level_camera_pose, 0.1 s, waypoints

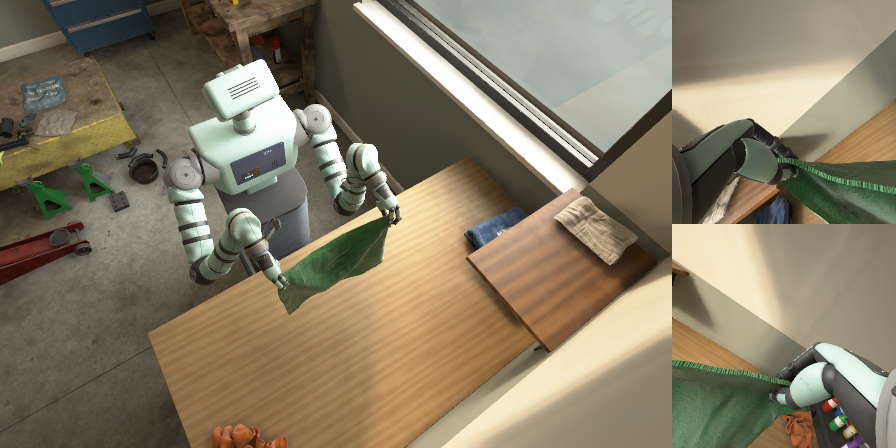R -119 958 334, 33 92 -21, 35 -32 -88, 0, tips 13 31 105, 19 40 105, 7 42 106. L 180 897 502, 22 92 -32, -60 39 70, 0, tips 13 -32 105, 19 -42 106, 4 -42 105. Base. Camera 1342, 2 88 48, 100 -3 0
R470740334533592479535468412000t500500500i500500500m500500500 L545724376522592468440539570000t500500500i500500500m500500500 B500500500

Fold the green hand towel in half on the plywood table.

R466736331521595478544471415000t503523490i496487494m497491495 L545730377517595474446531578000t502476489i497515493m500508496 B500500501
